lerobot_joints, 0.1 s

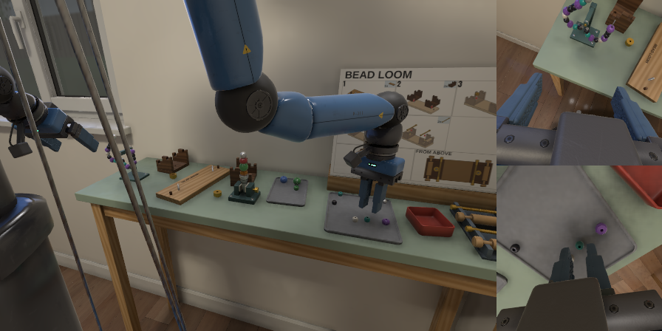R joints 72 6 83 0 -89 -16, 200 -589 872, 0 0 -100, -83 -56 0, 21. L joints -21 -33 130 -7 -54 11, 372 127 1008, 67 -15 -73, -22 -98 0, 94. Torso joints 831. Base. Camera -312 -246 1197, 92 -10 -37, -11 -99 -2
{"right_j1.pos": 72.2, "right_j2.pos": 6.1, "right_j3.pos": 82.8, "right_j4.pos": 0.1, "right_j5.pos": -89.1, "right_j6.pos": -16.2, "right_grip.pos": 22, "left_j1.pos": -21.1, "left_j2.pos": -33.0, "left_j3.pos": 129.7, "left_j4.pos": -7.0, "left_j5.pos": -54.0, "left_j6.pos": 10.6, "left_grip.pos": 100, "t1.pos": 830.7, "forward.pos": 0.0, "left.pos": 0.0, "turn_left.pos": 0.0}

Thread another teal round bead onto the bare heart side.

{"right_j1.pos": 72.2, "right_j2.pos": 6.2, "right_j3.pos": 82.5, "right_j4.pos": 0.1, "right_j5.pos": -88.8, "right_j6.pos": -16.1, "right_grip.pos": 22, "left_j1.pos": -21.1, "left_j2.pos": -33.0, "left_j3.pos": 129.7, "left_j4.pos": -7.1, "left_j5.pos": -54.1, "left_j6.pos": 10.6, "left_grip.pos": 100, "t1.pos": 830.7, "forward.pos": 0.0, "left.pos": 0.0, "turn_left.pos": 0.0}
